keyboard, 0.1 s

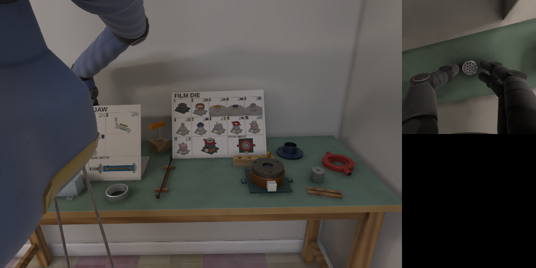R -505 559 1165, 0 100 0, -96 1 30, 44, tips 0 -34 177, 15 32 178, -15 32 178. Base. Camera 1410, -2 41 91, 100 4 0

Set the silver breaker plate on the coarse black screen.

> f3
